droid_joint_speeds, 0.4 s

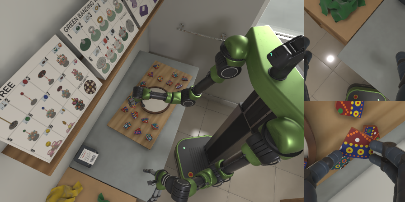R joints 11 18 85 -24 -109 -35, 603 -372 101, 43 -12 -89, 84 41 36, 41, tips 0 -27 145, 12 31 147, -12 30 147. L joints 15 12 125 48 -105 92, 575 259 315, 57 4 -82, 7 -100 0, 126, tips 0 75 145, 12 -74 147, -12 -74 147. Torso joints 692. Base. Camera 579 374 1357, -8 -51 -86, -99 15 0

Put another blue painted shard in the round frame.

[-0.03, -0.12, 0.08, -0.49, 0.33, -1.05, 0.79, 0.000, 0.000, 0.000, 0.000, 0.000, 0.000, 0.000, 0.000, 0.000, 0.00, 0.00, 0.00, 0.00, 0.00, 0.00, 0.00, 0.000, 0.000, 0.000, 0.000, 0.000, 0.000, 0.000, 0.000, 0.000, 0.000, 0.000, 0.000, 0.000]
